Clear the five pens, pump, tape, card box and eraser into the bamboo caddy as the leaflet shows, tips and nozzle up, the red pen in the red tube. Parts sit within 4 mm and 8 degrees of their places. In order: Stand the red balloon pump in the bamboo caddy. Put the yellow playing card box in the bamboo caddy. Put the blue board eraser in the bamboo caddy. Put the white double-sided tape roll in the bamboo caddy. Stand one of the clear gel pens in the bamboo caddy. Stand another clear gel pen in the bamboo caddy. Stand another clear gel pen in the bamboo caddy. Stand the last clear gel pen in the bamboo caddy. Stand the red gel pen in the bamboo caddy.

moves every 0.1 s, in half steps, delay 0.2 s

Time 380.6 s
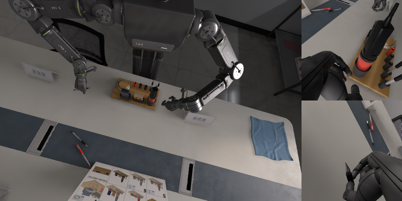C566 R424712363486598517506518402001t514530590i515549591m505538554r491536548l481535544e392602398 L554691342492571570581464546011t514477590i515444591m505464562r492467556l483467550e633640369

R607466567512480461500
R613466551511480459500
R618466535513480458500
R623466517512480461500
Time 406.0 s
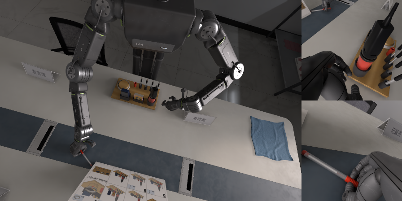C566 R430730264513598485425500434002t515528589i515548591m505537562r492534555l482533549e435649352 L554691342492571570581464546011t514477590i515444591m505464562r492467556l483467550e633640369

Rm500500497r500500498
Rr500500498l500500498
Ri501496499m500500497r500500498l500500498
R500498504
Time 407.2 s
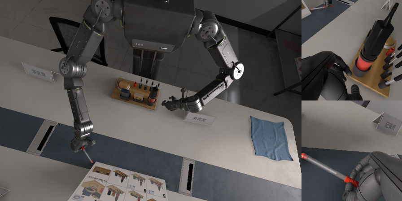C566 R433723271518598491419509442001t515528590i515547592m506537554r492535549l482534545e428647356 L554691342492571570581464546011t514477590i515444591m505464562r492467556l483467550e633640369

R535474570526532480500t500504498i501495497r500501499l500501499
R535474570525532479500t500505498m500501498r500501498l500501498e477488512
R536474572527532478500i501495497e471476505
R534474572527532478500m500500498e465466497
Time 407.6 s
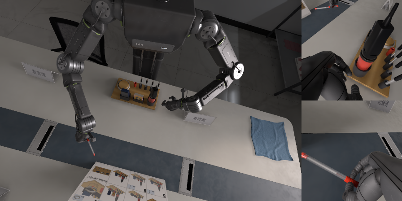C566 R440718283529596500411527462001t515529590i516547592m506538555r492536549l482535545e424647361 L554691342492571570581464546011t514477590i515444591m505464562r492467556l483467550e633640369

R533474571528532479500e462452490
R533474571528532479500e461444484
R533474571528532479500e462442486
R532474573528532479500e468450494
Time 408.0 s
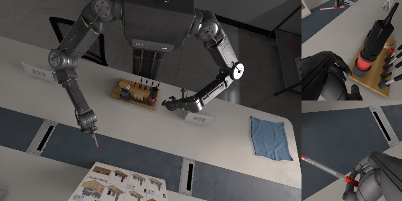C566 R447713296541591507410542485001t514529590i516547592m506538553r492536548l482535543e418642362 L554691342492571570581464546011t514477590i515444591m505464562r492467556l483467550e633640369

R532474573528532479500e471458501
R532474573527532478500e473462504
R534474572527532478500e474462506
R534474572527532478500e476462505
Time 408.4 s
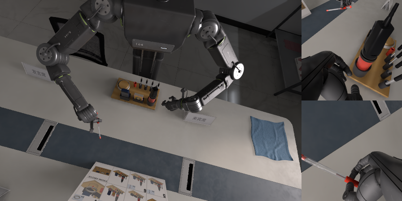C566 R453709309554583512416553510001t514529590i516547591m506538553r492536548l482535543e411632361 L554691342492571570581464546011t514477590i515444591m505464562r492467556l483467550e633640369

R534474572527534478500e478468509
R534474572528534479500e479478520
R535474574528532479500e480486528
R535474574527532478500
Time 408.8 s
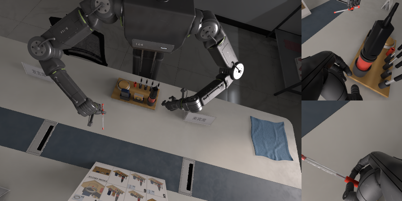C566 R459704322567574511428560535001t514529590i516547591m506538553r492536548l482535543e407626362 L554691342492571570581464546011t514477590i515444591m505464562r492467556l483467550e633640369

R535476574527532478500t502505499r499500499
R534476572527532478500
R534476572525532479500
R537474573525532479500
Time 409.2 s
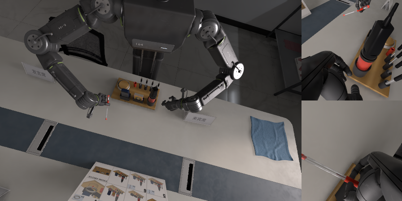C566 R466700335577563508445560558001t515529590i516547591m506538553r491536547l482535543e403623368 L554691342492571570581464546011t514477590i515444591m505464562r492467556l483467550e633640369

R535474574525532479500
R535474574527532478500
R535476574528532479500
R537476573526532480500
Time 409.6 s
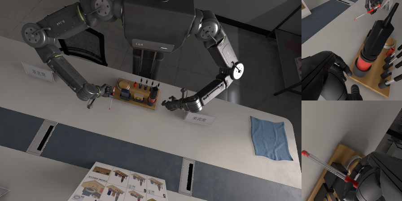C566 R472695347585552500466556576001t516529591i516547591m506538553r491536547l481535543e400621375 L554691342492571570581464546011t514477590i515444591m505464562r492467556l483467550e633640369

R538476575525532479500
R536476576525534479500
R536476576525534479500
R538474575525532479500
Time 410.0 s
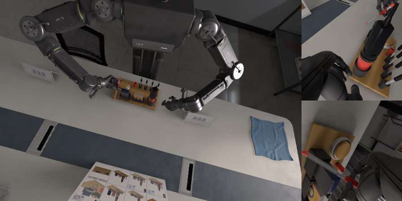C566 R479691360590542490488545588001t516529591i516547591m506538553r491536547l481535543e397618383 L554691342492571570581464546011t514477590i515444591m505464562r492467556l483467550e633640369

R538476572525532479500
R540478567525532479500
R546480557526532480500
R552484546524532481500
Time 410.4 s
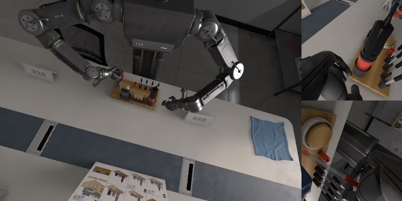C566 R486686373592533477512531594001t516529591i516547591m506538553r491536547l481535543e395615389 L554691342492571570581464546011t514477590i515444591m505464562r492467556l483467550e633640369

R554488531522530482500
R555492520521528483500
R552494510519524484500
R547496504516520487500
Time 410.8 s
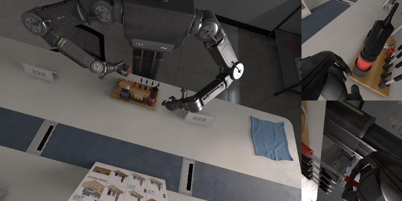C566 R495683379589527464533514593001t516529591i516547591m506538553r491536547l481535543e396617393 L554691342492571570581464546011t514477590i515444591m505464562r492467556l483467550e633640369

R540498500513516489500i500496498
R534500496509514491500t500503498i499497499m500500501r500500501
R521500498m500499502r500499502l501499501
R511500499504504498500i500498499m500499503r500499503l501499502
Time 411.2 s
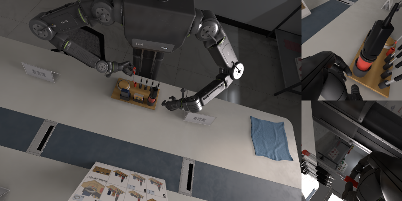C566 R503683379586524456545502589001t516529591i516547591m506538553r491536547l481535543e398624394 L554691342492571570581464546011t514477590i515444591m505464562r492467556l483467550e633640369

Rm500499503
R501500502500500500500
hold
hold
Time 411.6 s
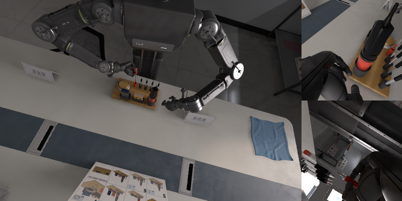C566 R505683379585524454548499588001t515529590i515548592m506537556r491535550l482534545e399627394 L554691342492571570581464546011t514477590i515444591m505464562r492467556l483467550e633640369

R502510504498500501500
R502520504496500500500
R502524504e506514495
R499522503
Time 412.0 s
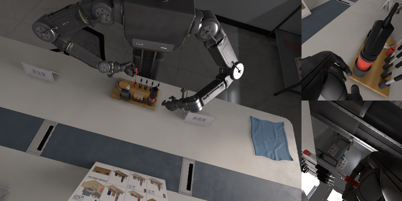C566 R505684379585524453548500588001t515529590i515548592m506537556r491535550l482534545e399627394 L554691342492571570581464546011t514477590i515444591m505464562r492467556l483467550e633640369

R499516503
hold
R501502502499500503500
hold
